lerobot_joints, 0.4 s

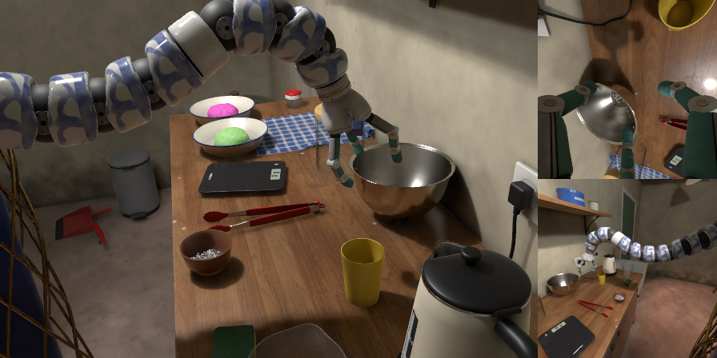R joints -48 20 -2 15 -6 -33 -142, 689 470 196, 30 25 -92, -93 -15 -34, 94, tips 0 -55 147, 48 28 147, -47 27 147. Torso joints 775. Camera 1016 -288 594, -53 72 -46, 83 56 -8
{"j1.pos": -48.0, "j2.pos": 19.6, "j3.pos": -2.1, "j4.pos": 15.3, "j5.pos": -6.5, "j6.pos": -32.5, "j7.pos": -142.0, "grip.pos": 66, "thumb_x.pos": 0.0, "thumb_y.pos": -54.9, "thumb_z.pos": 146.9, "index_x.pos": 47.5, "index_y.pos": 27.8, "index_z.pos": 146.7, "middle_x.pos": -47.4, "middle_y.pos": 27.5, "middle_z.pos": 146.7, "t1.pos": 774.6}

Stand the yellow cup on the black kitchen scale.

{"j1.pos": -42.4, "j2.pos": 18.3, "j3.pos": -1.6, "j4.pos": 17.4, "j5.pos": -3.7, "j6.pos": -35.4, "j7.pos": -128.8, "grip.pos": 66, "thumb_x.pos": 0.0, "thumb_y.pos": -55.1, "thumb_z.pos": 146.8, "index_x.pos": 47.8, "index_y.pos": 28.1, "index_z.pos": 146.6, "middle_x.pos": -47.7, "middle_y.pos": 27.8, "middle_z.pos": 146.7, "t1.pos": 774.6}
